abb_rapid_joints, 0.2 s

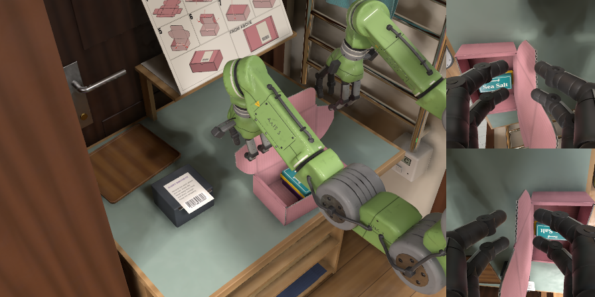R joints -3 15 57 47 58 -138 -112, 629 -143 213, 19 11 -98, -97 18 -17, 30, tips 18 -23 146, 18 23 147, -18 22 146, -18 -22 146. L joints -3 24 50 42 61 -135 -133, 653 127 214, 16 -18 -97, 97 -16 19, 28, tips 19 23 146, 18 -22 146, -18 -21 146, -18 21 146. Torso joints 735. Base. Camera -29 774 1140, 54 -45 -71, -67 -74 -4
T_ROB_R: MoveAbsJ [-3.1,14.7,57.3,47.5,58.0,-137.7,-112.4], vmax, fine, tool0;
T_ROB_R: g_MoveTo 29.8;
T_ROB_R: Set_thumb [18.2,-23.0,146.5];
T_ROB_R: Set_index [18.4,22.8,146.5];
T_ROB_R: Set_middle [-18.4,22.4,146.2];
T_ROB_R: Set_ring [-18.4,-22.4,146.3];
T_ROB_L: MoveAbsJ [-2.8,24.0,50.3,42.1,60.5,-134.9,-133.2], vmax, fine, tool0;
T_ROB_L: g_MoveTo 28.3;
T_ROB_L: Set_thumb [18.5,22.7,146.4];
T_ROB_L: Set_index [18.4,-21.6,146.2];
T_ROB_L: Set_middle [-18.4,-21.5,146.2];
T_ROB_L: Set_ring [-18.4,21.2,146.1];
Set_torso [735.1];
Set_base [0.0,0.0,0.0];

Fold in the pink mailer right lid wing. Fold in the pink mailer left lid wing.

T_ROB_R: MoveAbsJ [-3.1,14.5,57.2,48.1,57.6,-137.1,-112.7], vmax, fine, tool0;
T_ROB_R: g_MoveTo 30.2;
T_ROB_R: Set_thumb [18.2,-23.9,146.7];
T_ROB_R: Set_index [18.4,23.1,146.6];
T_ROB_R: Set_middle [-18.4,22.7,146.3];
T_ROB_R: Set_ring [-18.4,-22.7,146.4];
T_ROB_L: MoveAbsJ [-2.9,29.1,45.5,40.4,58.2,-131.6,-136.4], vmax, fine, tool0;
T_ROB_L: g_MoveTo 29.4;
T_ROB_L: Set_thumb [18.5,23.2,146.2];
T_ROB_L: Set_index [18.4,-22.0,146.2];
T_ROB_L: Set_middle [-18.4,-22.6,146.7];
T_ROB_L: Set_ring [-18.4,23.0,146.6];
Set_base [0.2,0.2,0.0];
